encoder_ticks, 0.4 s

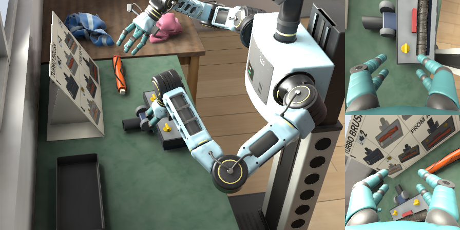R joints 16 64 5 129 -111 82 -15, 492 -293 1017, 65 22 -73, -41 -70 -58, 60, tips 19 -36 131, 19 39 131, -19 39 131, -19 -39 131. L joints 58 26 -54 110 -101 99 -101, 405 12 921, -8 -35 -93, -99 -10 12, 61, tips 19 37 131, 19 -40 131, -19 -40 131, -19 40 131. Torso joints 632. Base. Camera 635 1158 1905, -16 -76 -63, -98 18 4
2235,2776,2107,3515,785,2977,1878,60,19,-36,131,19,39,131,-19,39,131,-19,-39,131,2706,2349,1439,3298,900,3175,902,61,19,37,131,19,-40,131,-19,-40,131,-19,40,131,632,0,0,2048

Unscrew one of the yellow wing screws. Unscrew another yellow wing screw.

2486,2629,1779,3472,732,3222,2316,31,19,-23,131,19,24,131,-19,24,131,-19,-24,131,2906,2226,1185,3217,889,3213,1026,28,19,22,131,19,-22,132,-19,-22,132,-19,22,132,631,0,0,2048
